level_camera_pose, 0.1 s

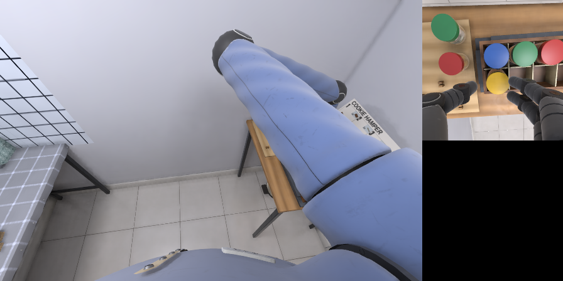R 458 768 530, 3 100 -1, 0 -1 -100, 56, tips 0 -40 176, 15 39 178, -15 39 178. Base. Camera 893, 0 79 61, 100 0 0
R615692383503600499500499400056t500500500i500500500m500500500 B500500500

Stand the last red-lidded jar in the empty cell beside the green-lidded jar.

R617690391502600499489499401057
